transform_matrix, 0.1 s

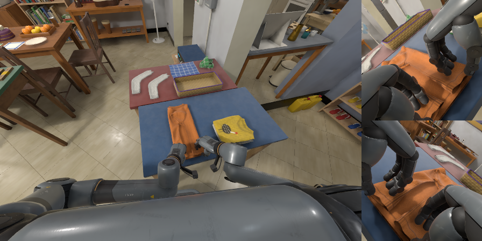R 347 -137 33, 3 12 -99, 88 47 9, 22, tips 17 28 124, 25 66 125, 6 67 125, -14 67 121. L 327 -38 35, 6 -12 -99, -98 20 -8, 22, tips 17 -28 123, 25 -66 125, 6 -66 125, -14 -66 121. Camera 122 -7 649, 57 -6 -82, -10 -99 0
right matrix: -0.479 0.877 0.034 0.347 0.874 0.473 0.116 -0.137 0.086 0.085 -0.993 0.033; gripper: 0.022; thumb: 0.017 0.028 0.124; index: 0.025 0.066 0.125; middle: 0.006 0.067 0.125; ring: -0.014 0.067 0.121
left matrix: -0.213 -0.975 0.060 0.327 -0.971 0.204 -0.123 -0.038 0.108 -0.085 -0.991 0.035; gripper: 0.022; thumb: 0.017 -0.028 0.123; index: 0.025 -0.066 0.125; middle: 0.006 -0.066 0.125; ring: -0.014 -0.066 0.121

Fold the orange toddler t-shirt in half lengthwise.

right matrix: -0.479 0.877 0.034 0.349 0.873 0.473 0.117 -0.135 0.086 0.086 -0.993 0.030
left matrix: -0.213 -0.975 0.060 0.328 -0.971 0.205 -0.124 -0.038 0.109 -0.085 -0.990 0.032; thumb: 0.017 -0.027 0.124; middle: 0.006 -0.067 0.125; ring: -0.014 -0.067 0.121
